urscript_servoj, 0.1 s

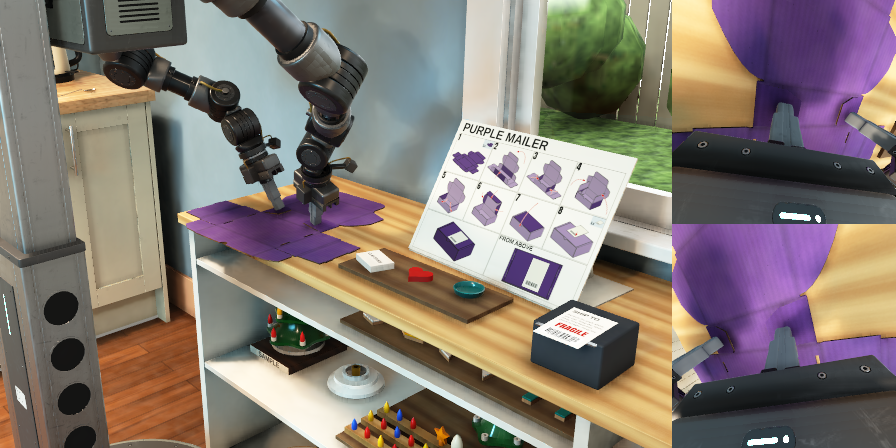R joints 49 9 -93 58 -32 -21 124, 529 -22 23, 24 33 -91, -1 -94 -34, 0. L joints 37 21 -67 64 -40 -26 101, 530 121 23, 24 -33 -91, -1 -94 34, 0. Torso joints 926. Base. Camera -579 -1349 634, 62 71 -34, 75 -66 -1
servoj([0.8467, 0.1642, -1.6313, 1.0178, -0.5592, -0.3698, 2.1643]) # right
rq_move(255) # right
servoj([0.6456, 0.3624, -1.1674, 1.1165, -0.6912, -0.4518, 1.7651]) # left
rq_move(255) # left
set_torso([0.926])
set_base([0.000, 0.000, 0.0000])

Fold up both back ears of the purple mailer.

servoj([0.8702, 0.2356, -1.6132, 1.1721, -0.5966, -0.4403, 2.2095]) # right
servoj([0.6552, 0.4295, -1.1641, 1.2585, -0.7357, -0.4991, 1.8399]) # left
set_torso([0.927])
